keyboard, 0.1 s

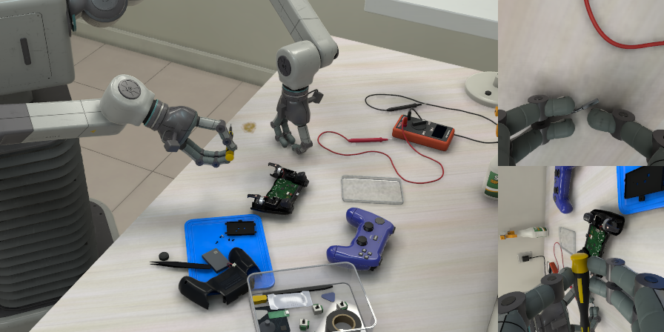R -39 861 1150, 86 50 -5, -50 86 -3, 10, tips 0 -14 144, 12 13 146, -12 13 146. L 110 989 1333, 0 100 0, 57 0 -82, 10, tips 0 14 130, 12 -14 131, -12 -13 131. Camera 1738, 1 62 79, 100 -1 0

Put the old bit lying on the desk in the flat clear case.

R> x10 L> x7 thumb 0 -5 0 index 0 5 0 middle 0 5 0
